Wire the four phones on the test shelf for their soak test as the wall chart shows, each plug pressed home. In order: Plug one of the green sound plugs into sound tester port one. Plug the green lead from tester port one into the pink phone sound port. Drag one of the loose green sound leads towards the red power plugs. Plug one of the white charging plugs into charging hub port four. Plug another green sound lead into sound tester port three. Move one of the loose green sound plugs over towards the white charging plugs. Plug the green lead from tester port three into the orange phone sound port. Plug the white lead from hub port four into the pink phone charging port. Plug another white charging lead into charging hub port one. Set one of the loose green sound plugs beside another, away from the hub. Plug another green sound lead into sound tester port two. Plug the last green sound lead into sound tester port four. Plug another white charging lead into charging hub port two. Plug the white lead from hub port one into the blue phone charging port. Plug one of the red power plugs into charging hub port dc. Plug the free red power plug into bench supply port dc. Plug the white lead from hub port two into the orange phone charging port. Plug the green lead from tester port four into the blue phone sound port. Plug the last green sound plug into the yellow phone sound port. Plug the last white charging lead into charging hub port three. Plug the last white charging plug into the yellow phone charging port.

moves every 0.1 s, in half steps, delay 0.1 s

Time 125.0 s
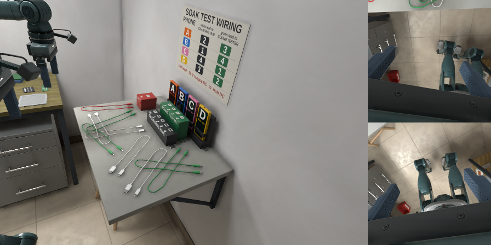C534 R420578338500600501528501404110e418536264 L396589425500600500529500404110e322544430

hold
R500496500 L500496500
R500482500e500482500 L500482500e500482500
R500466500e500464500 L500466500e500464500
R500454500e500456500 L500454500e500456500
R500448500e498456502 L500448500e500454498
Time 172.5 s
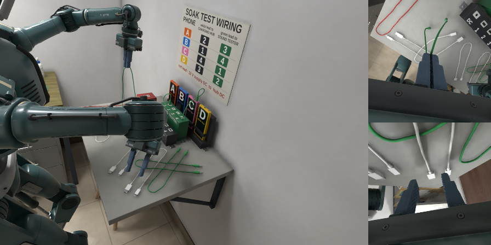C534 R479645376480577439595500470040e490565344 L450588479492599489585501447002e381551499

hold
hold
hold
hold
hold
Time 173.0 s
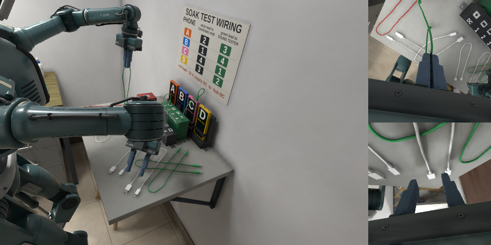C534 R480645376480577439595500470040e490565344 L450588479492599489585501447002e381551499

hold
hold
hold
hold
hold
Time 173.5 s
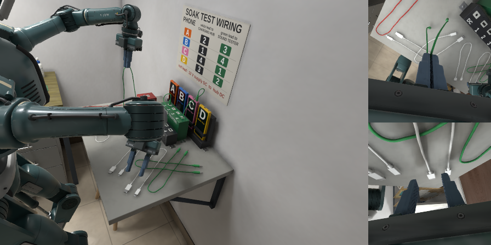C534 R480645376480577439595500470040e490565344 L450588479492599489585501447002e381551499

hold
hold
hold
hold
hold
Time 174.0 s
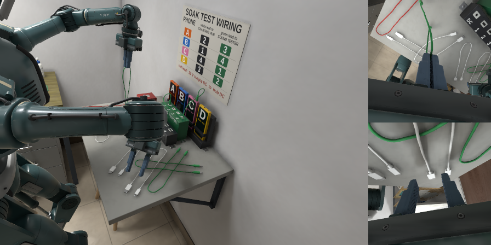C534 R480645376480577439595500470040e490565344 L450588479492599489585501447002e381551499

hold
hold
hold
hold
hold
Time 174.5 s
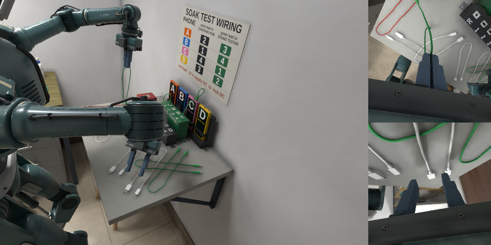C534 R480645376480577439595500470040e490565344 L450588479492599489585501447002e381551499

hold
hold
hold
hold
hold
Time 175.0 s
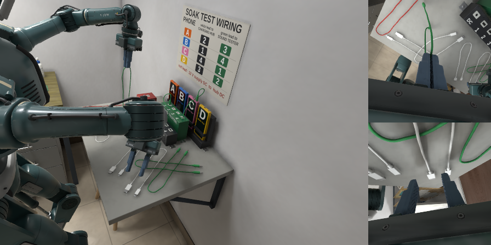C534 R480645376480577439595500470040e490565344 L450588479492599489585501447002e381551499

hold
hold
hold
hold
hold
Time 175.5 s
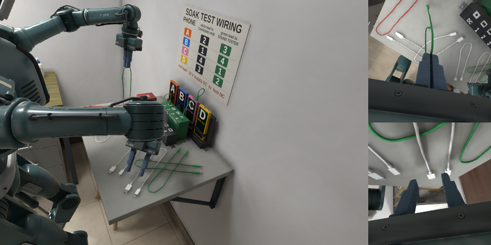C534 R480645376480577439595500470040e490565344 L450588479492599489585501447002e381551499

hold
hold
hold
hold
hold
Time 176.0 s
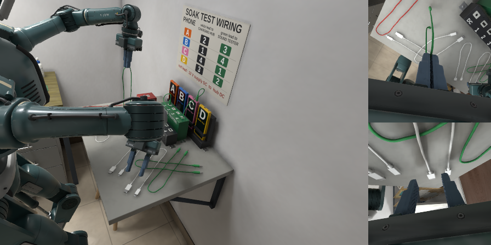C534 R480645376480577439595500470040e490565344 L450588479492599489585501447002e381551499

hold
hold
hold
hold
hold
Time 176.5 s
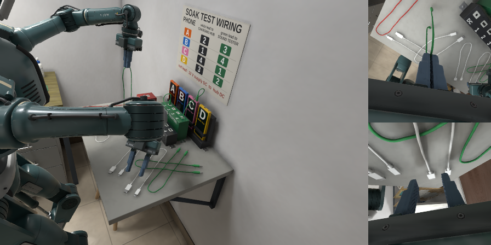C534 R480645376480577439595500470040e490565344 L450588479492599489585501447002e381551499

hold
hold
hold
hold
hold
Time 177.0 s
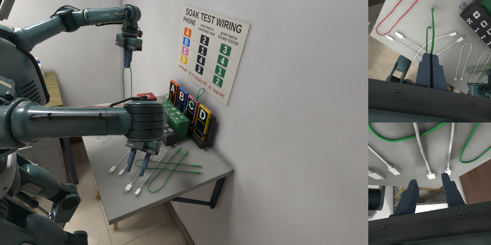C534 R480645376480577439595500470040e490565344 L450588479492599489585501447002e381551499

hold
hold
L493506507
L482512514502500500500
L467524522
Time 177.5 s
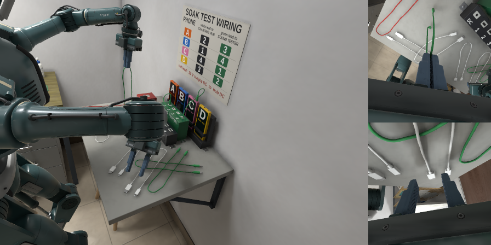C534 R480645376480577439595500470040e490565344 L449589479492599489585501447002e381551499

L456536529
L448546532
L446554534
L446558532
L446560530
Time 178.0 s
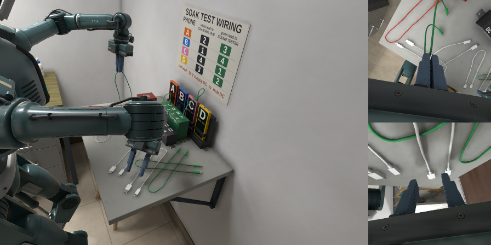C534 R479645376480577439595500470040e490565344 L437599487493599490585501447002e367557504

L448562528498500500500
L451562527
L451564527498500502500
L453566527
L455568525
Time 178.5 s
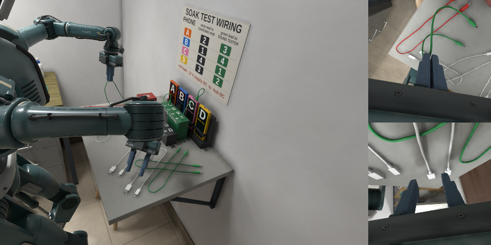C534 R479645376480577439595500470040e490565344 L423616495492599489585501447002e352565505

L455566523
L455568523498500502500
L457570521
L459570522e470510495
L464568518e478506496
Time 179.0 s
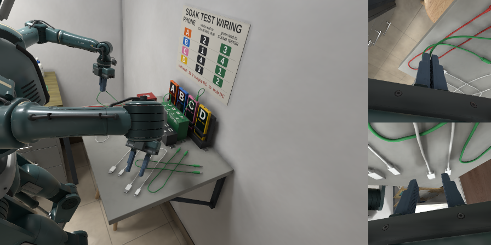C534 R479645376480577439595500470040e490565344 L411635502491599487585501447002e341570504

L472560515500500500500
L479550510
L487534507
L494520503500498500511
L498508502
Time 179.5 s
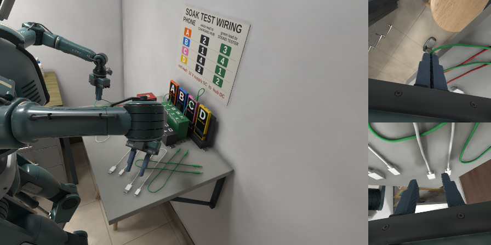C534 R479645376480577439595500470040e490566344 L404650505491599487585501447002e337572503

L500502500500500500500
hold
hold
hold
hold
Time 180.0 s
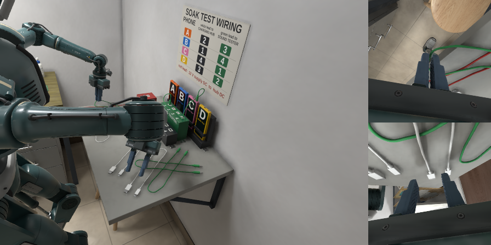C534 R480645376480577439595500470040e490565344 L403651505491599487585501447009e337573503

hold
hold
hold
hold
L500484500
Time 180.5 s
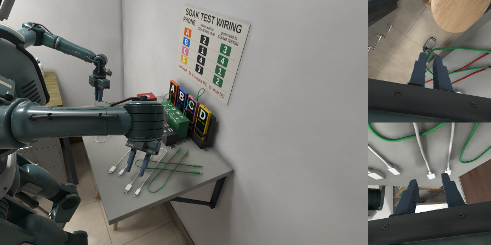C534 R480645376480577439595500470040e490566344 L403651505491599487585501447013e337573503

L500462500
L503428494
L504400484502504498500
L510386465504518496500
L514386445506532497500
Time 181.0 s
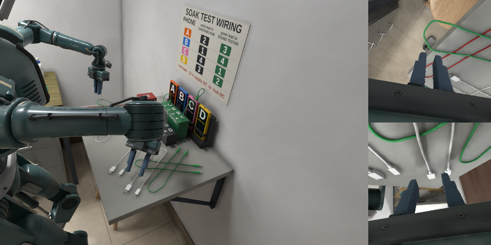C534 R480645376480577439595500470040e490566344 L404636504491599487584501446013e334570503

L518388432509540495500
L521392424507542493500e526472505
L523394420507542493500e540462506
L523394420507542493500
L521396420505544493500
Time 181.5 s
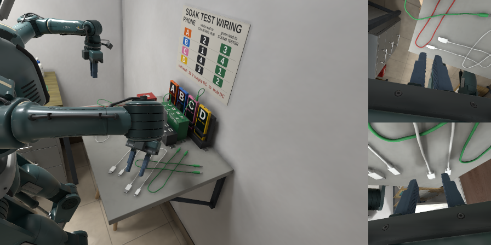C534 R479645376480577439595500470040e490566344 L409606486495600497561501421013e339563504

L521400422503548490500
L520414434503550488500
L514434449503546490500
L510460469501536492500
L506482487499524494500
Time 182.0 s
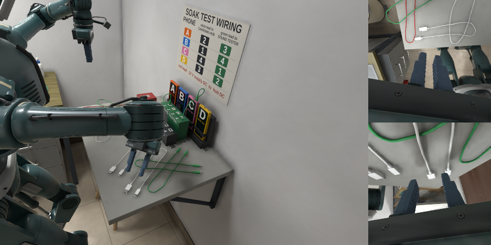C534 R480645376480577439595500470040e490566344 L414581467504600503521502402013e352552504

L500494496498514496500
hold
hold
hold
R494508483500500500485
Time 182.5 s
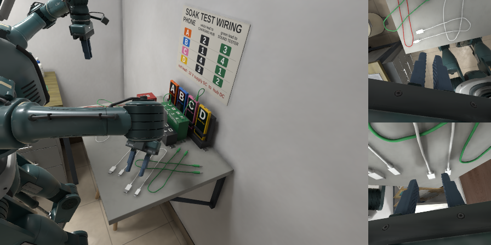C534 R480645376480577439595500470040e490566344 L415578465508600502509501400013e353552504

R490516467
R490522461
R490522463
R493520475
R497518490
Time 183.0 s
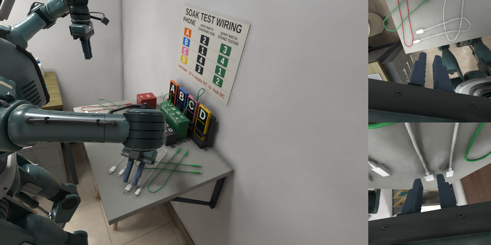C534 R477649367481577439595500470025e491567338 L415578465508600501509501400013e352552504

R500512498
R500506500
hold
R500502500500500500475
hold
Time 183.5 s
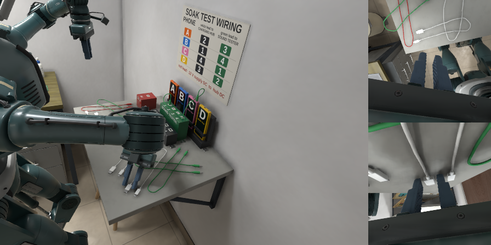C534 R477652367481577439595500470025e491568338 L415578465508600502509501400013e352552504

hold
hold
L502500500
hold
hold
hold
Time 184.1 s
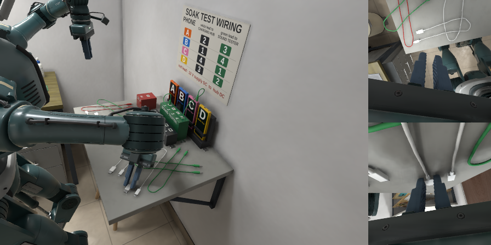C534 R477652367481577439595500470015e491568338 L415578465508600502509501400013e353552504

R500486498
R500466500500502500500
R505440511504508498500e500460484
R509426527513516495500e499452478
R520438555530526487500e497458470
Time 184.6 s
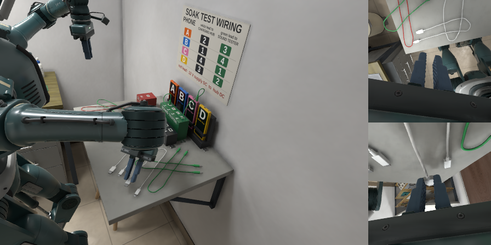C534 R478642369479579442594500466015e491564336 L415578465508600502509501400013e353552504

R529458578542530481500e498468468 Le498496498
R536470593549532475500e497476477
R539476601550530469500
R539478603546528467500
R540478605546528465500
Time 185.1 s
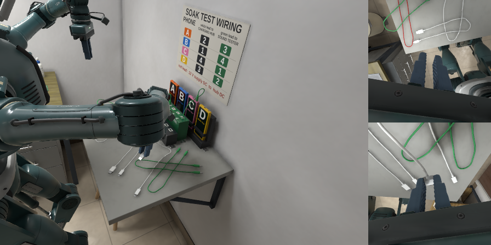C534 R487632392489598484581499441015e490555329 L415578465508600502509501400013e352552504

R540480605545528461500
R540480605543528459500
R541482603541526454500
R539484599540524452500
R536488591538524450500
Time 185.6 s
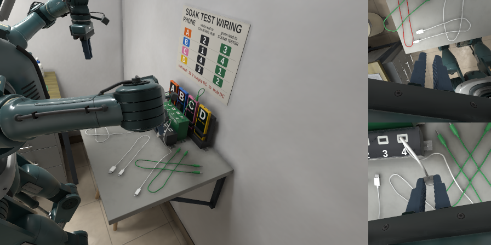C534 R498626420528594521562499422015e490552336 L415578465508600502509501400013e352552504

R535494580538522448500
R529506564534512451500
R523518545525504461500e495530544
R517524524515500478500e497528530
R511524511505500493500e498518516
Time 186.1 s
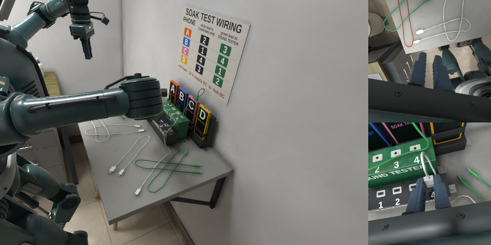C534 R506627437565566538551499414015e488556351 L415578465508600502509501400013e352551504

R504516502500500498500
hold
hold
hold
R502506500500500498500
R502512502502500498500
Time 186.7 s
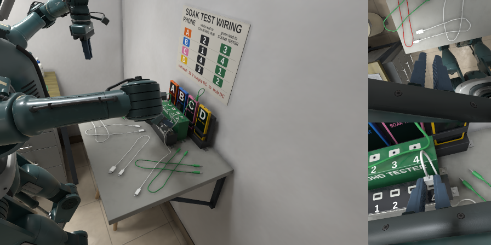C534 R507629438566564539552499414015e487558353 L415578465508600502509501400013e352551504

R500514500
R500512500
R500510500
R500510500
R500512500
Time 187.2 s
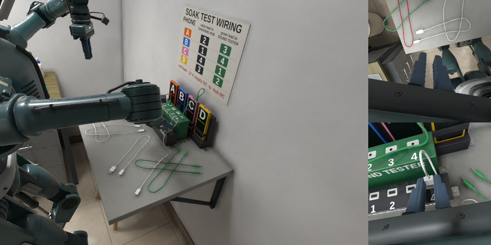C534 R507632438567563540551499414015e488560353 L415578465508600502509501400013e352551504

R500512500
R500512500
hold
hold
R500518500
R500526500
